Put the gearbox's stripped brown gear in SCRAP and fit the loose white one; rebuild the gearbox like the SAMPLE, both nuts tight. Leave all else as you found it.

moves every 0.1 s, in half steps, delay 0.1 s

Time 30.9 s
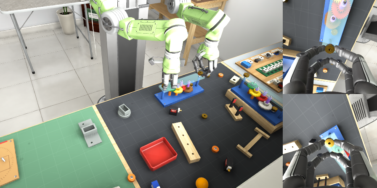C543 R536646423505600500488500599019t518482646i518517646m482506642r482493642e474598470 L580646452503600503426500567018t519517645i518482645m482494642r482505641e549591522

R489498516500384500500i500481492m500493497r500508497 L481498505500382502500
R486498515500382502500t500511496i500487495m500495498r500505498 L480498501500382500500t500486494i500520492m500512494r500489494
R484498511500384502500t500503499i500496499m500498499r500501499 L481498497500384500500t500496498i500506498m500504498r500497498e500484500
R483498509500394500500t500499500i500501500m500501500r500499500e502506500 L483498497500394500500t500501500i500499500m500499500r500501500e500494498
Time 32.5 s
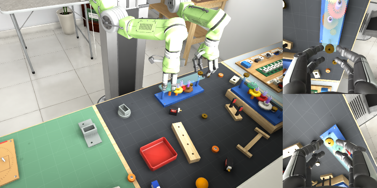C543 R536645422505600499519500598031t519476647i518524646m482523646r482477647e474596470 L581646451503600502449500586032t519524647i518476647m482478646r482522646e550591521

R488498488498616500500 L500500486500618500500r500501500
R484498493500616500500 L495498485500616500500
R483498495500616498500 L491498485500616500500
R483500497500616498500 L490498488498616500500
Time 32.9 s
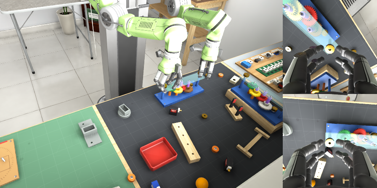C543 R534645419502600495588500548031t519476647i518524646m482524647r482476647e473592470 L581646447504600498534500594032t519524647i518476647m482477646r482524646e550595519

R484500501500618500500 L486500490498616500500
R483498505500618500500 L484500493500616500500
R483498509500616500500 L483498497500616498500
R486500511500616500500 L482498501498618500500
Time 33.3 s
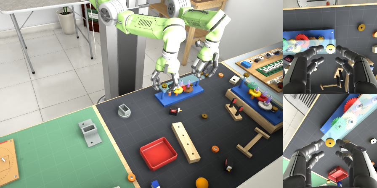C543 R531645419498600495593500463031t519476647i518524646m482524647r482476647e472588471 L579646445501600496594501534032t519524647i518476647m482477646r482524646e551598518

R488498514500616500500 L483500505500618500500
R491498516500616500500 L485500507500616500500
R495500517500616500500 L486500511500616500500
R497502519500616500500 L486500515500616500500
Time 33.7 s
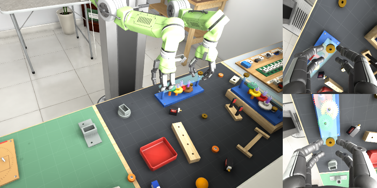C543 R528645422495600499521500402031t519476647i518524646m482524647r482476647e471582472 L575646446497600496580500440032t519524647i518476647m482477646r482524646e550601518

R501502518500616500500 L491502516498616500500
R505502517500616500500t500504500i500497500m500497500r500503500e502486500 L493502516498616500500t500496500i500504500m500503500r500497500e501540496
R509500515498618500500t500505500i500496500m500495500r500505500 L497500517500616500500t500495500i500506500m500504500r500495500
R510500510498606498500t500505500i500496500 L501498516500604498500t500495500m500504500
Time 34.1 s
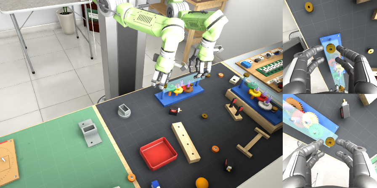C543 R528646425495600503448500415030t519477647i518523646m482523647r482477647e471579472 L573646449495600499516500401031t519523647i518476647m482477646r482523646e550605519

R507498507500564498500t500504500i500496500m500495500r500505500 L502500510500564500500t500495500i500503499m500504500r500495500
Rt500501500i500496500m500496500r500504500 L501500504500522500500t500498499i500505498m500501500r500499500
R498498500500502500500t500505498i500494498m500494498r500506498 Lt500490496i500516494m500512496r500488496
R498500500500500500500t500514494i500482493m500483493r500517493 Lt500482492i500528488m500523489r500477489
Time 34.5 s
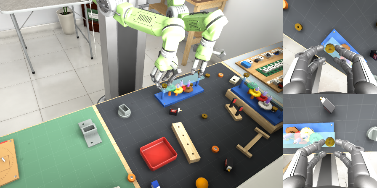C543 R530646427498600504413500451023t519481647i518520647m482517647r482483647e471579472 L573646450495600501467499406026t519519647i518477647m482481646r482518646e550607518

Rt500522490i500473487m500474487r500526487 Lt500477489i500535483m500528485r500472485
R498498502i500473487 L496498501i500534484m500519490r500481490
Rt500521491m500485492r500515492 Lt500477490i500533484m500517492
Rt500519492i500475489m500487494r500513494 Lr500483492
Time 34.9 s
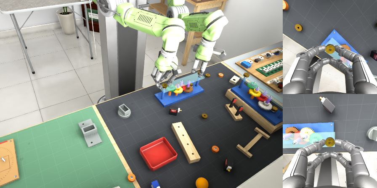C543 R530646427497600504413500451018t519483646i518518646m482505642r482495642e471579472 L574646450495600501467500406018t519517646i518483645m482495641r482505641e550607518

R498498498500490500500t500517493i500477490m500489495r500511495e502512498 L496498501500488500500
R493498493500446500500t500515494i500479492m500491496r500509496e502520498 L495498495500446500500t499478490i500529486m500515492r500484492
R488498490500404500500t500514495i500480493m500492497r500508497e500522500 L496498489500404500500t499480491i500527488m500514493r500486493
R488498488500386500500t500513495i500482493m500494497r500506497e500522498 L500498486500384500500t499481492i500525489m500512494r500488494
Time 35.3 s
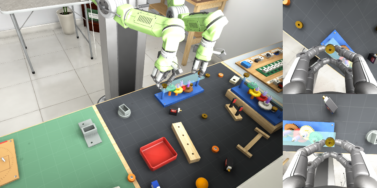C543 R529646426496600504429500429018t519483646i518518646m482506642r482494642e471582472 L573646449495600500493500400018t519517646i518483645m482495642r482505642e550606518

R492498487500384500500i500483494m500495498r500505498 L504498485500382500500t500482493i500523490m500510495r500490495
R495498485500384500500t500511496i500486495m500497499r500503499 L506498487500382500500t501483493i500522491m500509495r500491495
R499498484500384500500t500509497i500487496m500499500r500501500 L508498490500382500500t501484494i500521492m500508496r500492496
R504498485498382500500t500508497i500489496m500501500r500499500 L513500494500382500500t500485494i500519493m500507497r500493497
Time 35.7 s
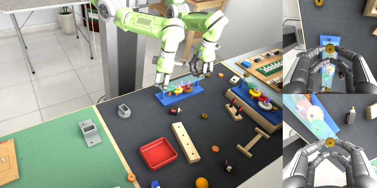C543 R528646423495600500497500400019t519483646i518518646m482506643r482494643e471585472 L574646446496600497563500423018t518517646i518483646m482494642r482505642e551604518

R506498487498382500500t500508497i500490497m500501500r500499500 L513500496500382500500i500518493m500506497
R510498490500382500500t500506498i500492498m500502501r500498501 L514498500500382500500t500486495i500517494m500505498r500495498
R513500492500384500500m500502501r500498501e507524495 L515500504500382500500i500516494m500504498e500492500
R513500496500384500500i500491497e505524495 L516500507500382500500t501487495i500515494r500496498e500492502
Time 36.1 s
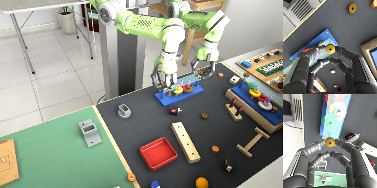C543 R529646419496600496575500434020t519483647i518519646m482508643r482492643e472589471 L577646445500600495600500499019t518518647i518483646m482494642r482506642e551601518

R514498500500384500500i500492497e505520495 L514498510500382500500i499514495m500503499r500497499e500488502
R516500501500382500500m500501500r500499500e505516495 L511500514500382500500t500489496i499513495m500502499r500498499e499484504
R515500505500384500500i500493497e505516495 L509500517500382500500i499513495r500499499e499484506
R514498510500384500500i500492498e506516497 L505498517500384500500m500501499e499484504
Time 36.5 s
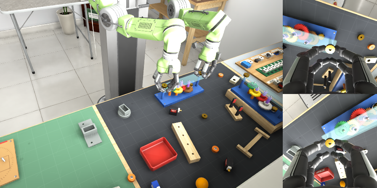C543 R533646418501600495599500516020t519483647i518518646m482509644r482491644e473594470 L581646446503600497564500577019t518518647i518483646m482493642r482506643e551599519

R512498512500384500500t499508497i500490497m500498499r500502499e504516497 L501500518500384500500e499484506
R511500514500382500500t499510497i500488496m500496498r500504498e504516499 L497500519500382500500e497482507
R507500517500382500500i500487495m500495498r500505498 L495498519500384500500t501488496i499515495m500504499r500496499e497482507
R503498520500384500500i500488496m500497499r500503499 L491500518500384500500t501488495i499517494m500505498r500495498e497484507
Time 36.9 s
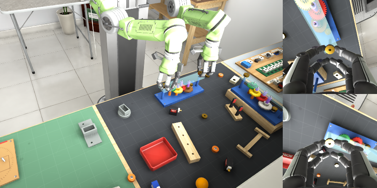C543 R536646421505600498542500591019t518482647i518518646m482508643r482493643e474598470 L581646450504600501472500596019t518517646i518482646m482493642r482507642e550594521

R499498520500384500500r500501500 L488500514500382500500i499517493
R497500519500384500500t500509496i500491497m500501500r500499500 L486500513500382502500t500490496i499516495m500503499r500497499
R493500517500384500500t500508497i500494498m500502501r500498501 L483500509500384502500t500491496i499514495m500502499r500499499
R491500518500382500500t500506498i500496499m500504502r500496502 L483498507500384500500i499514496m500501500
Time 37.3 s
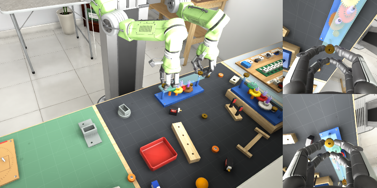C543 R536646424505600502457500590019t518482647i518517646m482508643r482492643e474600470 L579646453501600504408500539019t519517646i518482646m482493642r482506642e549589522

R486500515500382500500t500508498i500493498m500501501r500499501 L482500503502384500500i499513495
R484500511500384500500t500510497i500491497m500498499r500502499e498504500 L482500499500382500500t500489496i499516494m500503499r500496499e500494498
R485500509500394502500t500509497 L483498497500394500500t500488495i499519492m500506497r500494497e500502500
R489500506500438502500t500508497i500493498m500500499r500500499 L489498498500438500500t500487495i499520492m500507497r500493497
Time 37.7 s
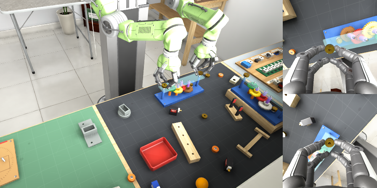C543 R534646427502600504406501535020t518482647i518518646m482509644r482491644e473601470 L576646453498600504407500465019t519517646i518482646m482493643r482507642e549587522

R494494503500480500500t500506498i500494498m500503501r500497501 L496494501500478500500i499519492
R496476503t500505498i500495499m500504502r500496502e501496496 L498476502i499519492
R494462501500504500500t500506498i500493498m500502501r500498501e505490495 L499462506500502500500t500489496i499516494m500503499r500497499e500492500
R485470495500514500500t500507497r500501500 L498470514500504500500t500493498i498509497m500497501r500503501e499502506
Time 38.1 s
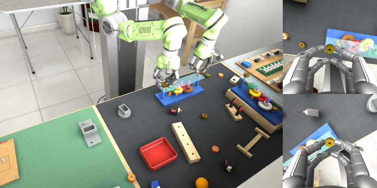C543 R532642427501600505400500508020t519483647i518519647m482511644r482489644e474601470 L575643453497600503420500440019t519517646i518482646m482494642r482506642e549585523

R471492487500528500500t500504498i500495498m500502500r500498500 L501492528500508500500t500494498i498509497m500496501e495508517
R455516475500544500500m500502501 L504518546500514502500t500494498i498508498m500496502r500504502e487512533
R442534469500556500500t500504499 L506540560502518502500i498508498
R438552468500558502500t500506498i500491497m500497499r500503499 L506556568502520500500i498509497m500499500r500501500
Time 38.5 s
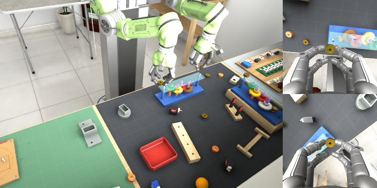C543 R527642424502600504404501527020t519483646i518519647m482512644r482488644e471601471 L575642458497600503417499445020t519518647i518482646m482491643r482509643e547587527

R442562468500554500500t500510497i500486495m500492497r500508497 L504566568500518500500t500493498i498510497m500501500
R455576475500542500500t500512496i500483494m500489496r500511496 L503578554500514500500i498509497
R473580484498526500500t500513495i500482493m500491496r500509496 L502578534500510498500i498509497
R487570494498512500500t500512496r500506498 L501566518t500492497i498511496m500502499r500498500
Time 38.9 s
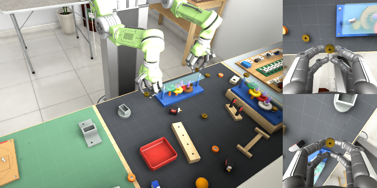C543 R515655417504600505421500561019t519484647i518519646m482507643r482493643e466607474 L576657472497600504410499456020t519517647i518482646m482490644r482510643e542592537

R496548499t500508497i500489496m500497499r500503499 L501546506t500494498i499508498
R498528502t500502499i500497499m500499500r500501500 L500528502t500498500i500502500m500500499r500499500
R500512502t500499500i500501500m500501500r500499500 L498512500t500501500i500499500m500498501r500502500
R500504502498500500500t500499500i500501500m500501500r500499500 L496508503500500500500t500502500i500498500m500497501r500503500
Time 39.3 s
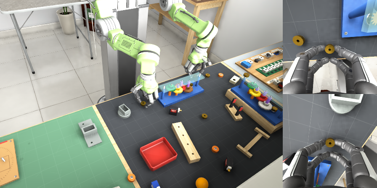C543 R513667416504600504424500566020t519483647i518519646m482507643r482493643e465609475 L577667474498600504409500458020t518517647i518481646m482491643r482508643e542596538

Rt500498500i500502500m500502500r500498500 L498508502t500503500i500498500m500496501r500504500
Rt500497500i500502500m500503500r500497500 Lt500504500i500497500m500496500r500504500
Rt500493500i500507500m500510501r500490501 Lt500508501i500493501m500491501r500508501
R500500500t500492500i500508500m500512502r500488502 Lt500509501i500491501m500490501r500510502
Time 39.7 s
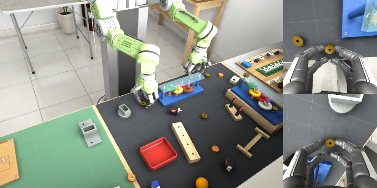C543 R513667416503600503425500566024t519481646i518521646m482509643r482491643e465610475 L577667474498600504409500458022t518518645i518480645m482487644r482513643e541596538

Rt500492500i500509501m500512503r500488503 Lt500510502i500490502m500491502r500509503
Rt500495500m500508502r500492502 Lt500509502i500490502r500506502
R500494500t500499500i500505500 L498500502t500511502i500487502m500494501r500506501
R500474500t500502500m500503501r500497501 L498478502t500517501i500481501m500490500r500511500
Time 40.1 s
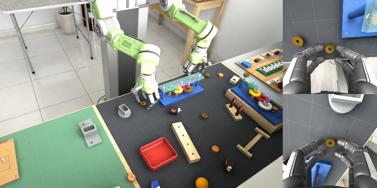C543 R513667416503600504425500566040t519472646i518528646m482522646r482478646e465610475 L577667474498600504409500458033t519524646i518476645m482477646r482522646e541596538

R500446500t500503500i500499500 L496450501502502502500t500521499i500476500m500486500r500515500
R500420502i500495500 L492422491500512500500t500509499i500489500m500488500e504484497
R498406502500504500500i500494500e508474488 L484410478500528500500t500499500i500501500e504496497
R498400498502516500500e507490491 L472418454498552500500i500507500e518480473
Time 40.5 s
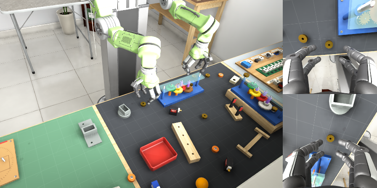C543 R513657416504600503425500566038t519475646i518529646m482524647r482476647e465607475 L576658473498600504408500461073t519544646i518455646m482465646r482535646e541593539

R495412493504532499500e510500486 L460440434500574500500e523480457
R493436485504552497500e511498484 L454456421498590500500e523494445
R493466483506560497500 L450470413496596501500
R494486491506540497500 L448474414496598503500i500501500
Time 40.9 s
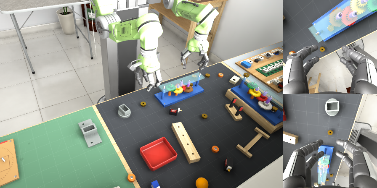C543 R513638415506600502442502582034t519475646i518525646m482524647r482476647e467605471 L568644460500600503401500512062t519539647i518461646m482462646r482538646e546591531

L449474416496596503500
R498498500500502500500 L455478429496584503500
L464488443496568503500
L475508462496544503500
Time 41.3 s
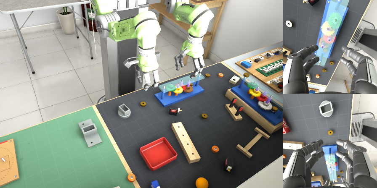C543 R512637413508600504458500591034t519475646i518525646m482524647r482476647e467603471 L558639442501600501432500573061t519539647i518462647m482462646r482538646e548591516

L486526480498524502500
L495536495
L500536500498502500500e500524502
L500532502
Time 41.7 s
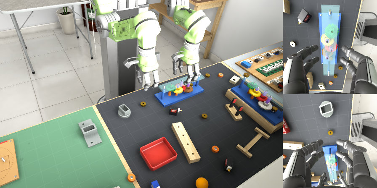C543 R512637413508600504458500591034t519475646i518525646m482524647r482476647e467603471 L554644436500600501450499587061t519538647i518462647m482462646r482538646e548593511

L498528502t500497500i500503500m500503500r500497500
L498518502t500491500i500509500m500509500r500491500
L500508502t500488500i500512500m500512500r500488500
L500502502t500496499i500506499m500505499r500495499
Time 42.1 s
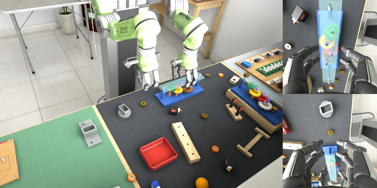C543 R512637413508600504458500591034t519475646i518525646m482524647r482476647e467603470 L554650436500600500450500587050t519533647i518467647m482467646r482533646e547597512

Lt500488497i500517496m500517496r500483496
Lt500480493i500529490m500529490r500471490
Lt500475491i500536485m500536486r500465486
hold
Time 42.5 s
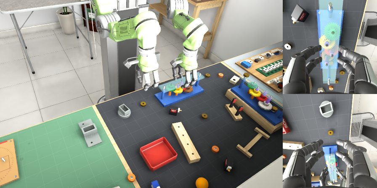C543 R512637413508600504458500591034t519475646i518525646m482524647r482476647e467603470 L555650436500600500450500587038t519526646i518473646m482473646r482527645e547597512

hold
L500488502
L500474502
L498456502
L500444502
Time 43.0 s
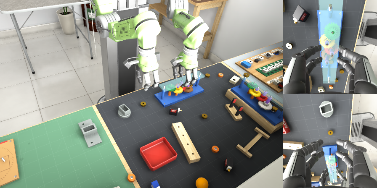C543 R512637413508600504458500591034t519475646i518525646m482524647r482476647e467603471 L555647436500600500450500587038t519526646i518473646m482473646r482526645e548595512

L516440507
R503500506t500502500i500498500m500497500r500503500 L535446512
R525502516t500505500i500496500m500495500r500505500 L561468522
R551506526500500498500i500496500e508492501 L584488530e509498505
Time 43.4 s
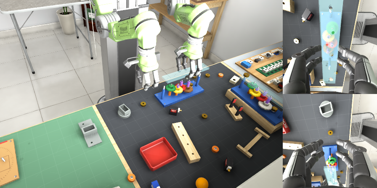C543 R512637414508600504458500591033t519476646i518525646m482524647r482476647e467603471 L558636437500600499450500587038t519526646i518473646m482473646r482526645e548591512

R578510537501500496500t500504500i500496500e514486500 L598496536e518510509
R595512546501500496500t500505498i500492498m500491497r500509497e524490496 L604496539
R600512552501500496500t500501500i500499500m500499500r500501500 L603498541
R602510551501500494500i500500501 L599498544
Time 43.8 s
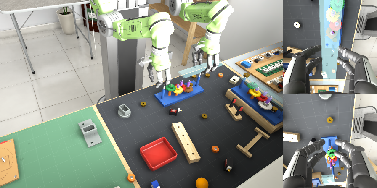C543 R528639421509599504458500591021t519482646i518519646m482518646r482482646e471602470 L578634444499600500450500587038t519526646i518473646m482473646r482526645e552592514

R603512553503500493500 L596498550
R602514551503500493500 L595496555
R600512550503500493500 L591496559
R593510547501500494500 L588498564
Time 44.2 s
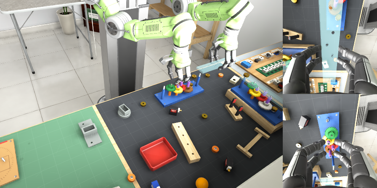C543 R550642432512599506458500591022t519481646i518519647m482518647r482482646e480601468 L600634454499600499450500587038t519526646i518473646m482473646r482526645e557592515

R572508538501500494500 L585498567
R547504526 L581496569
R523500514 L577496570
L572496567
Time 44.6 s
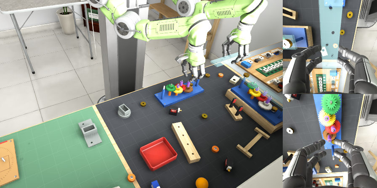C543 R566644440514599507457500590022t519481646i518519647m482519647r482482646e489600467 L619634469499600499450500587038t519526646i518473646m482473646r482526645e562592517

L558496553
L539496536
L520498519
hold
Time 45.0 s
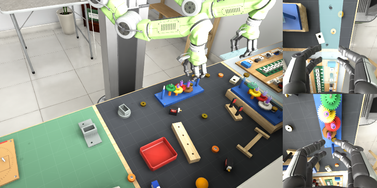C543 R567644441515599507457500590022t519481646i518519647m482519647r482482646e489600467 L632634480499600499450500587038t519526646i518473646m482473646r482526645e568592518

hold
hold
hold
hold
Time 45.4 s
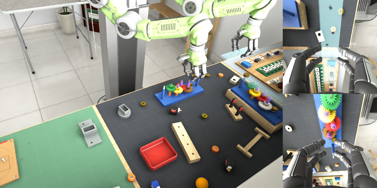C543 R567644440515599507457500590022t519481646i518519647m482519647r482482646e489600467 L633634481499600500450500587038t519526646i518473646m482473646r482526645e568592518

L496498499
hold
hold
hold
R498514498e494492501
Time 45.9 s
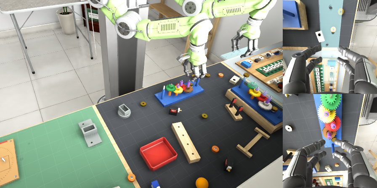C543 R567644440515599507457500590022t519481646i518519647m482519647r482482646e489600467 L633634481500600500450500587038t519526646i518473646m482473646r482526645e568592518

R498528498
R498534500
R498532500500500498500t500502500i500497500m500497500r500503500
R498520500t500504500i500494500m500495500r500505500
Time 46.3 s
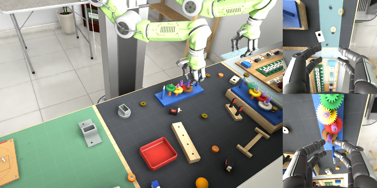C543 R567650440515599507457500590022t519481646i518519647m482518647r482482646e489600468 L633634481499600500450500587038t519526646i518473646m482473646r482526645e568592518

R498508500t500504500m500495500
R496502501t500504500i500494500m500494500r500505500
Rt500504500r500504500
Rt500501500i500496499m500497499r500502499
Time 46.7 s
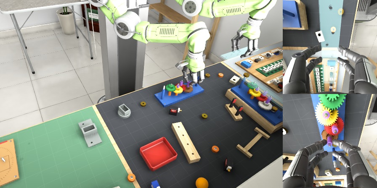C543 R567652440516599507457500590011t519486646i518513647m482512647r482487647e488601468 L633634481500600500450500587038t519526646i518473646m482473646r482526645e568592518

Rt500504498i500492496m500494497r500506497
R498496500t500507497i500487494m500489495r500510495
R498476500t500508496i500487494m500490495r500510495
R498454500t500509497i500487495m500492497r500508497
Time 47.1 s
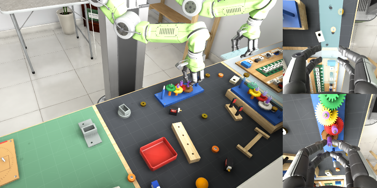C543 R567651440516598507457500590008t519488646i518511646m482506644r482493644e488600468 L633634481499600500450500587038t519526646i518473646m482473646r482526645e568592518

R498438500
R501432504t500508497
R512448512502506500500
R528472520502510502500
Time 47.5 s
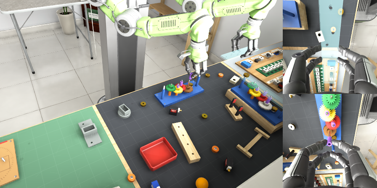C543 R569638441516598507459501591007t519488646i518511646m482506644r482494644e490596467 L632634481500600500450500587038t519526646i518473646m482473646r482526645e568592518

R544492531500516502500
R554502539500520500500
R547506538500518498500
R535502528500512498500
